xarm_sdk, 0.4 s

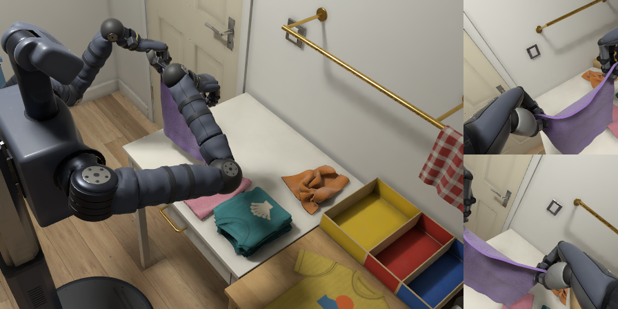R 543 52 1146, 17 12 -98, 96 19 19, 0, tips 14 37 126, 20 50 125, 4 49 125, -12 47 122, -28 49 109. L 517 254 1146, 20 -27 -94, -98 2 -21, 0, tips 14 -36 126, 17 -50 125, 4 -49 125, -13 -47 122, -28 -49 110. Base. Camera -139 -983 2095, 45 57 -69, 82 -57 6
right.set_servo_cartesian([542.8, 51.9, 1146.1, 169.0, -4.6, 101.8])
right.set_gripper_position(0)
right.move_thumb(14.3, 37.0, 125.9)
right.move_index(19.6, 49.8, 125.3)
right.move_middle(4.3, 48.6, 124.8)
right.move_ring(-12.2, 47.1, 121.7)
right.move_little(-27.5, 49.0, 109.2)
left.set_servo_cartesian([516.8, 254.1, 1145.6, -167.5, -15.4, -94.5])
left.set_gripper_position(0)
left.move_thumb(14.1, -36.4, 125.5)
left.move_index(17.4, -49.6, 125.2)
left.move_middle(3.7, -49.2, 125.4)
left.move_ring(-12.8, -46.9, 121.8)
left.move_little(-28.0, -49.3, 109.6)
base.move(0.0, 0.0, 0.0)

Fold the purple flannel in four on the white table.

right.set_servo_cartesian([502.0, 102.1, 1121.6, 179.4, -4.8, 98.1])
right.move_thumb(17.3, 66.7, 113.2)
right.move_index(19.5, 35.6, 118.6)
right.move_middle(4.8, 43.1, 122.0)
right.move_ring(-12.2, 47.3, 121.7)
right.move_little(-27.7, 49.3, 109.2)
left.set_servo_cartesian([484.8, 305.5, 1121.5, -177.9, -17.3, -94.3])
left.move_thumb(17.9, -65.4, 113.6)
left.move_index(19.6, -34.2, 119.2)
left.move_middle(4.6, -41.8, 122.0)
left.move_ring(-12.8, -47.2, 121.8)
left.move_little(-27.8, -49.8, 109.5)
